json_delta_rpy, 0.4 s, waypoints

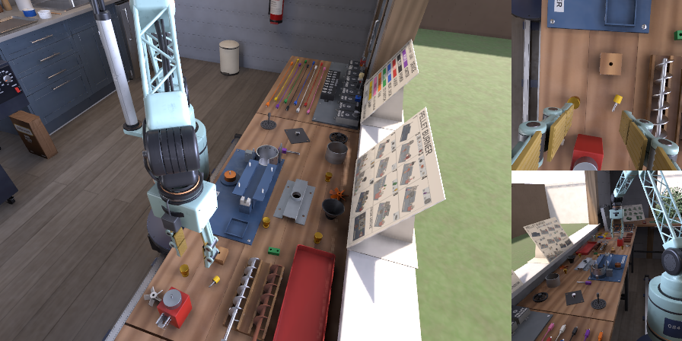R -629 -429 142, 2 0 -100, -9 -100 0, 70. Base. Camera -1009 -691 823, 72 20 -66, 30 -95 3

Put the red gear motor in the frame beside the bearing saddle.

{"arm": {"position": {"x": -105.9, "y": 14.9, "z": 0.6}, "rotation": {"roll": -0.1, "pitch": 1.4, "yaw": -2.0}}, "base": {"forward": -0.1, "left": 0.0, "turn_left": 0.0}}
